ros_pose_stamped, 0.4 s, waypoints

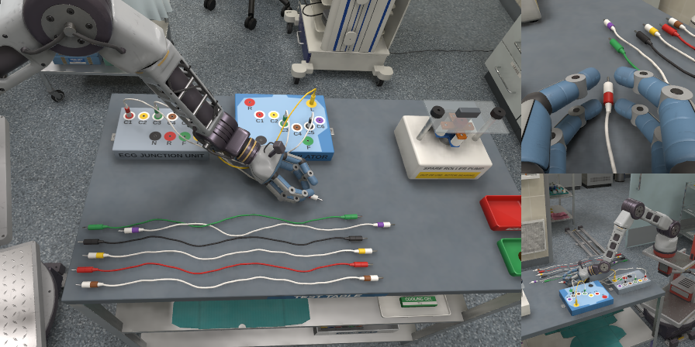R 1017 -213 29, 68 -62 -39, -68 -74 0, 13, tips 18 -15 146, 18 14 147, -18 14 146, -18 -15 146. Base. Camera 705 -570 767, 25 49 -84, 93 -35 8
pose: {position: {x: 1.0165, y: -0.2133, z: 0.0290}, orientation: {x: 0.776, y: -0.301, z: 0.517, w: 0.201}}
gripper: {position: 0.0128}
thumb: {thumb_x: 0.0184, thumb_y: -0.0147, thumb_z: 0.1462}
index: {index_x: 0.0184, index_y: 0.0140, index_z: 0.1468}
middle: {middle_x: -0.0184, middle_y: 0.0143, middle_z: 0.1465}
ring: {ring_x: -0.0184, ring_y: -0.0148, ring_z: 0.1464}
base: {forward: 0.0000, left: 0.0000, turn_left: 0.000}

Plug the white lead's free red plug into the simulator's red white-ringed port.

pose: {position: {x: 1.0166, y: -0.2132, z: 0.0269}, orientation: {x: 0.776, y: -0.301, z: 0.517, w: 0.201}}
gripper: {position: 0.0126}
thumb: {thumb_x: 0.0184, thumb_y: -0.0140, thumb_z: 0.1462}
index: {index_x: 0.0184, index_y: 0.0143, index_z: 0.1469}
middle: {middle_x: -0.0184, middle_y: 0.0149, middle_z: 0.1468}
ring: {ring_x: -0.0184, ring_y: -0.0146, ring_z: 0.1462}
